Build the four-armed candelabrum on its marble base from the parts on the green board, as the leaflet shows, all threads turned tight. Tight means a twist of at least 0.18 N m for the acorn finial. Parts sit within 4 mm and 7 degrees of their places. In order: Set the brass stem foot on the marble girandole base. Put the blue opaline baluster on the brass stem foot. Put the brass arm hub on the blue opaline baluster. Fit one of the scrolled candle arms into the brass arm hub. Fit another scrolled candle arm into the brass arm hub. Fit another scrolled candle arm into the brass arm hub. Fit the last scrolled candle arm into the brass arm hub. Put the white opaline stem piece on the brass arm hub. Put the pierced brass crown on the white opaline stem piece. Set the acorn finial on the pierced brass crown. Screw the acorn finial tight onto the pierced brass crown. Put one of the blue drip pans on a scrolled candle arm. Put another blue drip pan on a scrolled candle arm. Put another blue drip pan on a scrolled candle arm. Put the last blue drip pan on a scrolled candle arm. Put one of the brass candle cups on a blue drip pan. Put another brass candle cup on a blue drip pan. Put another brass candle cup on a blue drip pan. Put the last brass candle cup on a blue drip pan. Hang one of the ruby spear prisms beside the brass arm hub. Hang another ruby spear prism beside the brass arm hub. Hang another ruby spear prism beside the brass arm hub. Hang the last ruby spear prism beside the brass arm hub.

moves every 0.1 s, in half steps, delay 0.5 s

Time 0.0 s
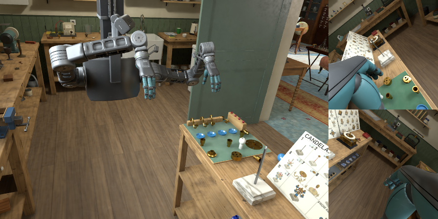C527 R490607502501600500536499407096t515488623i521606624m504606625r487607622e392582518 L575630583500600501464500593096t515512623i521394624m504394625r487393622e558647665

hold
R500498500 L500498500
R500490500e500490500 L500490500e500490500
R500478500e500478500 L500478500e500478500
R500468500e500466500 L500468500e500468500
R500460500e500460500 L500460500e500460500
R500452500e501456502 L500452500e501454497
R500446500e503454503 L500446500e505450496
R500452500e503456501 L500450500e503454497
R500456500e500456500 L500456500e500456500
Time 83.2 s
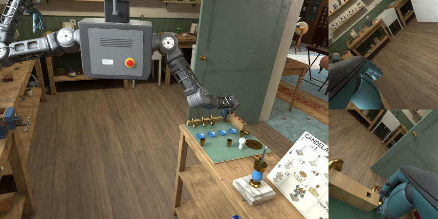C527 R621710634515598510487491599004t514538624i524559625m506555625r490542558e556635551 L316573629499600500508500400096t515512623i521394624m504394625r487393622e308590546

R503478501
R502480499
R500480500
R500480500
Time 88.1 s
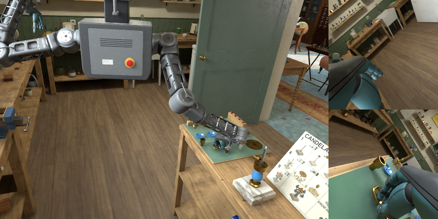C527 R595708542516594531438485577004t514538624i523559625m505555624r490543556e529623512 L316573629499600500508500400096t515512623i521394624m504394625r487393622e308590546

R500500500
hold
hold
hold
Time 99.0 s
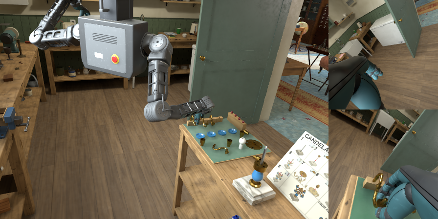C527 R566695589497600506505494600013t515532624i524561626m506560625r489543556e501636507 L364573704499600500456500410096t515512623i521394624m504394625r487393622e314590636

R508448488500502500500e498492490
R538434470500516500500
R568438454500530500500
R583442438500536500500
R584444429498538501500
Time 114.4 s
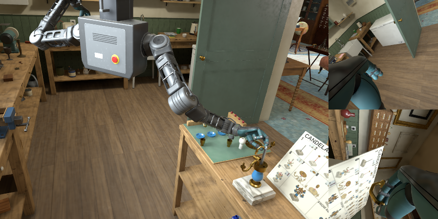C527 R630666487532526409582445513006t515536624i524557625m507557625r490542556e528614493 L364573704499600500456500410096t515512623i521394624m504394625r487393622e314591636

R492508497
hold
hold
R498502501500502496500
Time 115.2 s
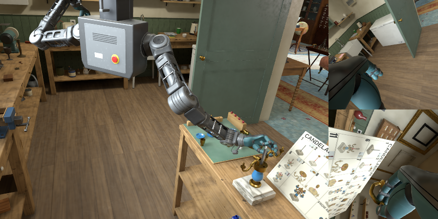C527 R633663473535502406585458530006t515536624i524557625m507557625r490542556e527613492 L364573704499600500456500410096t515512623i521394624m504394625r487393622e314590636

Rt504523491m498487494r500501500
hold
hold
R502502499
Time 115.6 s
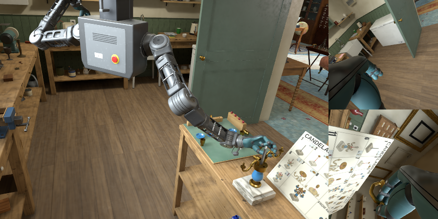C527 R632664473533499405583453529006t515536624i524557625m507557625r490542556e528616494 L364573704499600500456500410096t515512623i521394624m504394625r487393622e314591636

hold
R502504499499500503500i498488495m500489494
R500506500
R500508500
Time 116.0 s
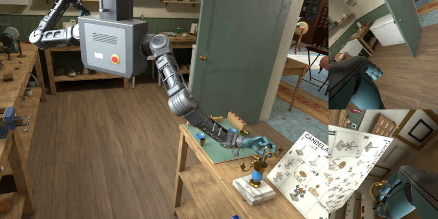C527 R632664473532499405583452528006t515536624i523558626m506556625r490543556e528617495 L364573704499600500456500410096t515512623i521394624m504394625r487393622e314590636

R500508500
R500506500
hold
R500498500
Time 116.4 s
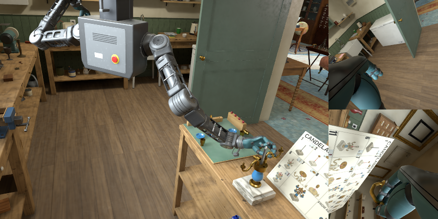C527 R632665472532499405583453529006t515536624i524557625m506556625r490543556e529617495 L364573704499600500456500410096t515512623i521394624m504394625r487393622e314590636

hold
hold
hold
hold
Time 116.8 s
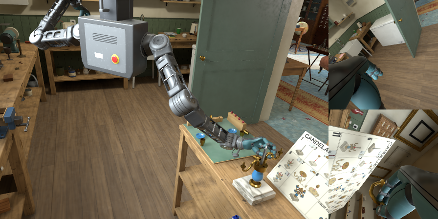C527 R633666473532499405583453529006t514536624i524557625m506557625r490543556e529618496 L364573704499600500456500410096t515512623i521394624m504394625r487393622e314590636

hold
R500492500
R500486500
hold
R500500500
hold
R500502500
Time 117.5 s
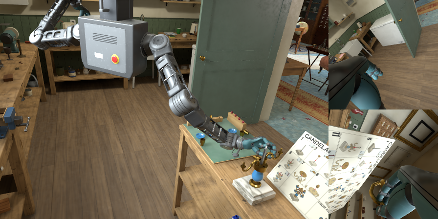C527 R633666473532499405583453529006t514536624i524557625m506557625r490543556e529618496 L364573704499600500456500410096t515512623i521394624m504394625r487393622e314591636

hold
hold
R498496501504504499500
R498494501505506496500
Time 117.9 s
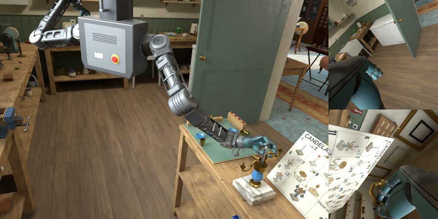C527 R632664472532499405583453529006t515536624i524557625m506557625r490543556e528617495 L364573704499600500456500410096t515512623i521394624m504394625r487393622e314590636

R498496501505506496500
R500498500
hold
hold
hold
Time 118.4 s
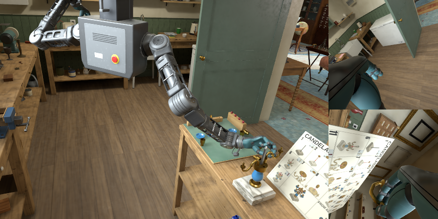C527 R632664472531499405583452527006t515536624i524557625m506557625r490543556e528617495 L364573704499600500456500410096t515512623i521394624m504394625r487393622e314590636

hold
R503502501498500501500
R504504500
R504506500
R502506499
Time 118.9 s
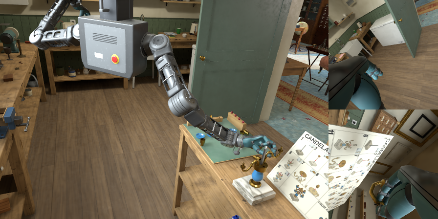C527 R632664473528501404583450524006t515536624i524557625m506557625r490543556e528618495 L364573704499600500456500410096t515512623i521394624m504394625r487393622e314590636

R500508500
R500508500
hold
hold
hold
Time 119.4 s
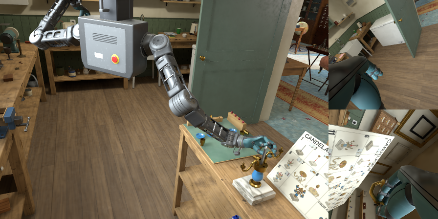C527 R633665473528500404583451525006t515536624i524557625m506557625r490543556e529618496 L364573704499600500456500410096t515512623i521394624m504394625r487393622e314590636

hold
hold
R500500500
R500502500
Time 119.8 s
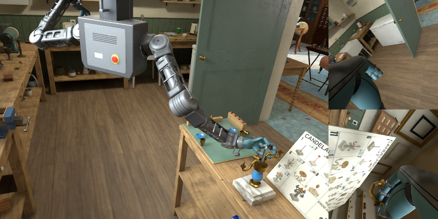C527 R633666473528500404584451525006t515536624i524557625m506557625r490543556e529619497 L364573704499600500456500410096t515512623i521394624m504394625r487393622e314590636

R500506500
R500508500t503524490i498490496
R501510502
R502510499
R502512499
R502510499
R501510502
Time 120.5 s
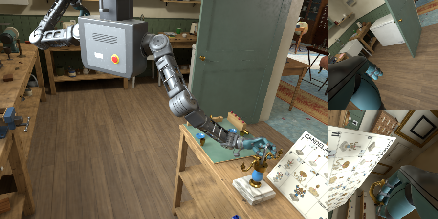C527 R632667473528500404584451525006t515536624i524557625m506557625r490543556e529619497 L364573704499600500456500410096t515512623i521394624m504394625r487393622e314590636

R501510502
R500510500
hold
hold
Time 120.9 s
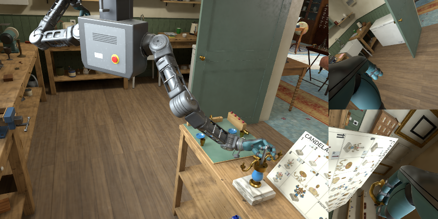C527 R633669473528500404584451525006t514536624i524557625m506557625r490543556e530621499 L364573704499600500456500410096t515512623i521394624m504394625r487393622e314590636

hold
Rt502512496i499495498m499494497
Rt499500500i500499500m500499500
Rt500498500i500502500m500502500
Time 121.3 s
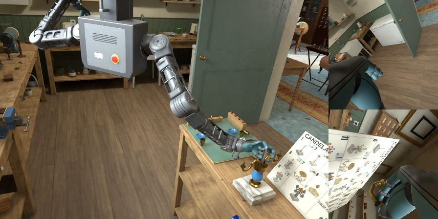C527 R633671473528500404583451525006t514536624i524557625m506557625r490543556e531622500 L364573704499600500456500410096t515512623i521394624m504394625r487393622e314590636

Rt500497500i500504500m500504500
R500500500t501491500i500511500m500510500r500499502
Rt501489499i500512500m500512499r500499505
Rt501492500i500508500m500508500r500499505
Rt501497500r500499506
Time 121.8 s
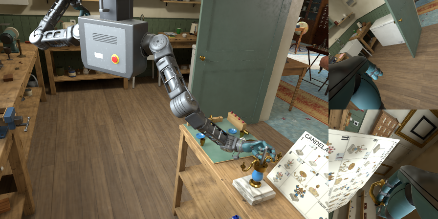C527 R633671473528500404584451525008t514534625i524557625m506558625r490543556e531622500 L364573704499600500456500410096t515512623i521394624m504394625r487393622e314590636

Rr500499505
Ri500501500r500499504
Rt500498500r500499502
hold
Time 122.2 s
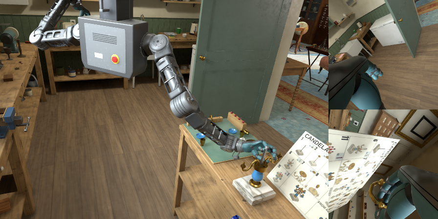C527 R633671473528500404583451525026t514526624i524567625m506567625r490542558e531622500 L364573704499600500456500410096t515512623i521394624m504394625r487393622e314590636

R496500512
R489500537i500501501
R482504569506508510500
R479506594516522530500t500500501
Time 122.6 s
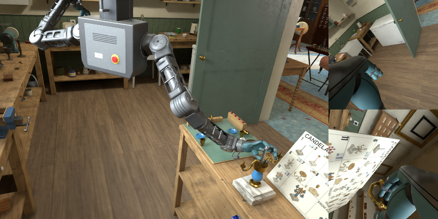C527 R633671473528500404583451525031t515524624i524570625m506571625r490541565e531622500 L364573704499600500456500410096t515512623i521394624m504394625r487393622e314590636

R480508609524528544500t500501500e495520515
R480508613527526554500e505522524
R477510612531520557500e510524531
R477512612533514558500i500500499e514526535
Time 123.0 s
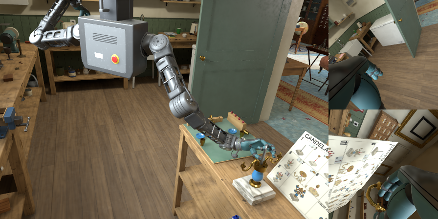C527 R631671478528501404584451524033t515523624i524571626m506571625r490540566e530623500 L364573704499600500456500410096t515512623i521394624m504394625r487393622e314591636

R476512610535506557500e516524535
R476510610537498556500e518520534
R476510608538490554500
R475512606541484550500
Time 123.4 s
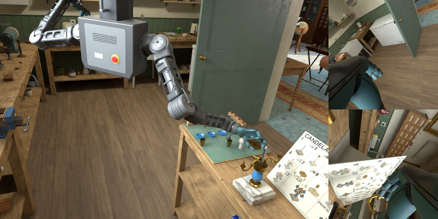C527 R626674500506523403598479501032t515524624i524571626m506571625r490540566e528626503 L364573704499600500456500410096t515512623i521394624m504394625r487393622e314591636

R474512605544480547500
R474512603545474545500
R475512602546468540500
R475512600547466533500
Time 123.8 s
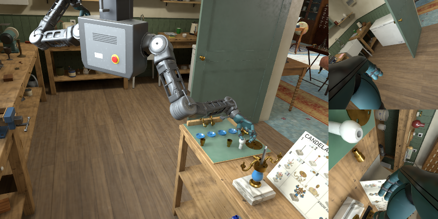C527 R620678523490547412598520499032t515524624i524571625m506571625r490540566e531631510 L364573704499600500456500410096t515512623i521394624m504394625r487393622e314590636

R474512598548464529500
R473514596548460524500
R473514596550458519500
R474514594552458512500
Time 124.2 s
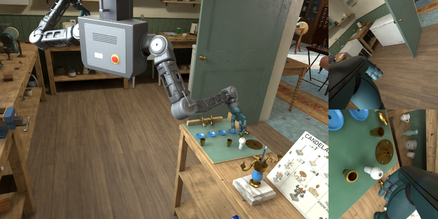C527 R614681546484567428584548526032t515524624i524571625m506571625r490540566e533635516 L364573704499600500456500410096t515512623i521394624m504394625r487393622e314590636

R474514594552458507500
R474514592553458503500
R474516587553460499500
R476516580552464495500
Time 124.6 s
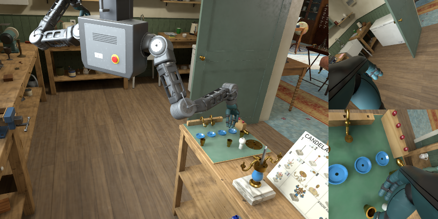C527 R609684567487585449561547563032t515524624i524571625m506571625r490540566e532638521 L364573704499600500456500410096t515512623i521394624m504394625r487393622e314590636

R479516568543470494500
R485512551532478494500
R493508531519488495500
R496504512
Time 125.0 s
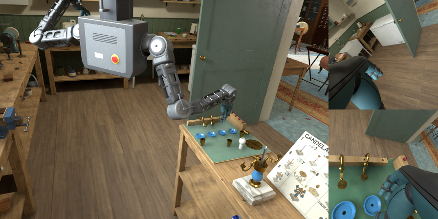C527 R604687588494598481535520592032t515524624i524571625m506571625r490540566e528642524 L364573704499600500456500410096t515512623i521394624m504394625r487393622e314590636

R499502503502498499500
hold
hold
R493522503504502500500
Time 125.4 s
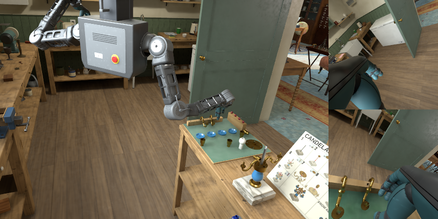C527 R600689602499600508516493598032t515524624i524571625m506571625r490540566e524645528 L364573704499600500456500410096t515512623i521394624m504394625r487393622e314590636

R484544508507504502500
R480556510507504502500
R484552508506504500500
R493544505
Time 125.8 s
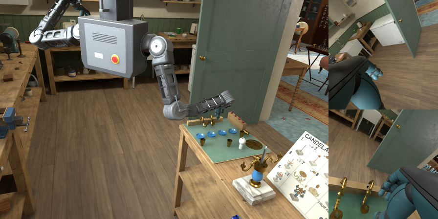C527 R600690603500600510514491598032t515524624i524571625m506571625r490540566e524645529 L364573704499600500456500410096t515512623i521394624m504394625r487393622e314590636

R496536501502502499500
R498520501
R498508501
hold
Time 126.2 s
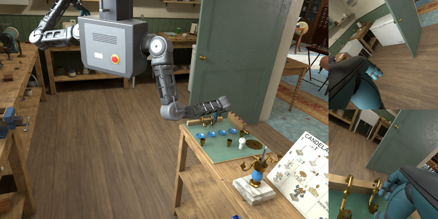C527 R597698605499599514517487598032t515524624i524571625m506571625r490540566e520647530 L363573704499600500456500410096t515512623i521394624m504394625r487393622e314590636

hold
R502498499t500504500i500496500m500495500
R502496499
Rt500504500i500496500m500495500
